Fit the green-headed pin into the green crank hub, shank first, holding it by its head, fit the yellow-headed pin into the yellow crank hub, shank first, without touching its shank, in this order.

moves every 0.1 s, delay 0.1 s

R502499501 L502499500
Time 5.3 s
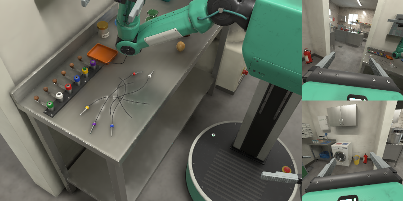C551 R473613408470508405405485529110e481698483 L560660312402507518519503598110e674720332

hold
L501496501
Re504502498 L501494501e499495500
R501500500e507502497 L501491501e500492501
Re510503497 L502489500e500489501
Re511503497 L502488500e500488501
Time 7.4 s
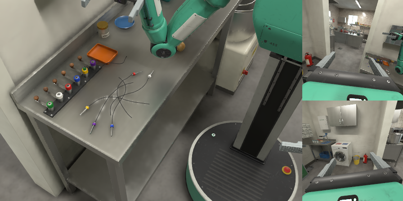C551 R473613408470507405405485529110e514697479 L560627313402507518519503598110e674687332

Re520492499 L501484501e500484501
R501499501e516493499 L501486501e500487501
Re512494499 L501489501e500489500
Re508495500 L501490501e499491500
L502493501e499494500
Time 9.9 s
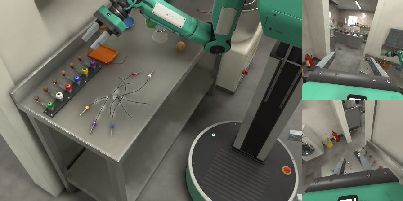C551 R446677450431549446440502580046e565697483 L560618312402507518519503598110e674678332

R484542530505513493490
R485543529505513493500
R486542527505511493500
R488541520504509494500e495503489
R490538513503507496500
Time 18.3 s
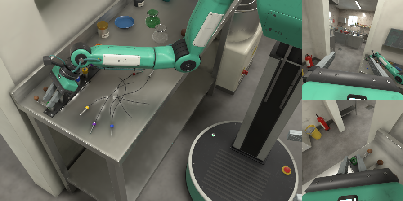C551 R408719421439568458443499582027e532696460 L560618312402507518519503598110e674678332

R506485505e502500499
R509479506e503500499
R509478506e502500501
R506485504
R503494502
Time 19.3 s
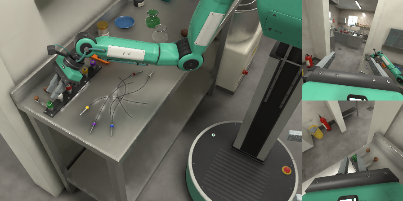C551 R414711423441567456440499580027e535696462 L559618312402507518519503598110e674677333

R547498504496485504500e534505527
R549505504496484504500e537503526
R545512503496486504500
R532522502497490503500
R519530501498493501500
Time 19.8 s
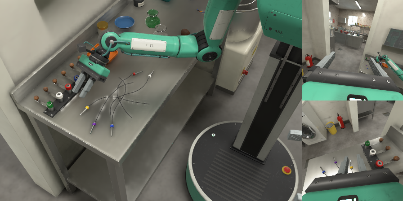C551 R438714425450560438422500563027e553698475 L560618312402507518519503598110e674677332

R508528501
R502520501
R501511500
hold
hold
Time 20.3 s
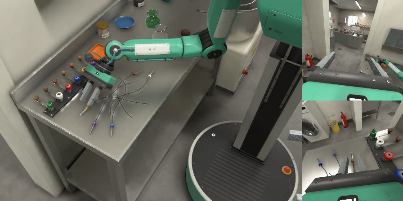C551 R441725425452559435420500559027e558698478 L560618312402507519519503598110e674677332

hold
R501505499499499501500
R501511498499498501500
R501512499e501501496
R501509500
hold
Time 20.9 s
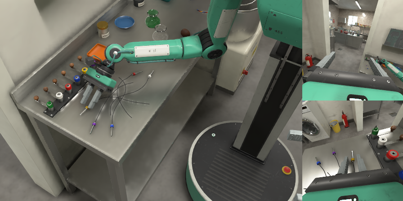C551 R441729424453559434419500558027e558698478 L560618312402507518519503598110e674678332

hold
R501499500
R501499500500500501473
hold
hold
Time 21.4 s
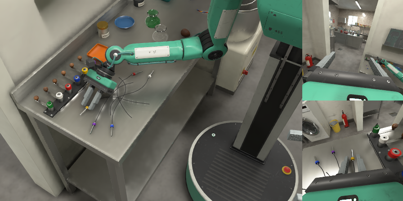C551 R441730424453558434419500558015e559698477 L560618312402507518519503598110e674678332

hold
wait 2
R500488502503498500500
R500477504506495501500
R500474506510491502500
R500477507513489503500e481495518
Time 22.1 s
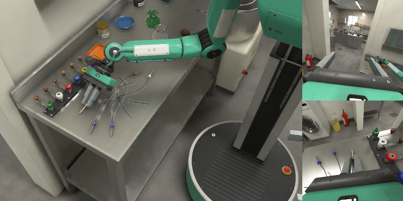C551 R441725425454561435417496555011e557698480 L560618312402507518519503598110e674677332

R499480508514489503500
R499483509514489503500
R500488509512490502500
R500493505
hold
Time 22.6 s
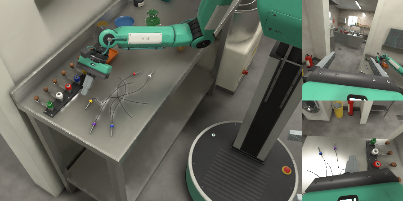C551 R440716429463574443408481535000e547694491 L560618312402507518519503598110e674678332

hold
R503505503494500498510
R506512505488501496520
R507516507485501496500
R506515507485501496507
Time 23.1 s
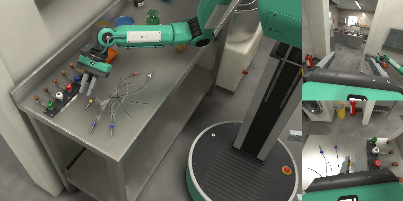C551 R441719430466571438408486536020e548694491 L560618312402507518519503598110e674678332

R506513506487501496500
R505510505490501497500
R503506503494501498500
hold
R501499500
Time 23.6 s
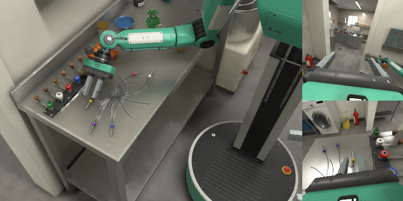C551 R443725433468559425408500539027e553695490 L560618312402507518519503598110e674678332

hold
R501500500
R501505498501499500500
R500510497
R500511498500499500500
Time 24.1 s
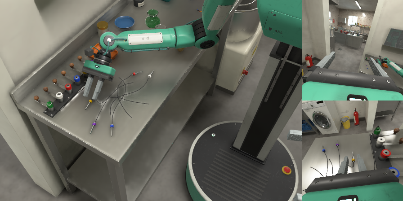C551 R443727432469559426408500538027e552695490 L560618312402507518519503598110e674678332

R501509499
R501504500
Re500501496
hold
R501499500500500500473
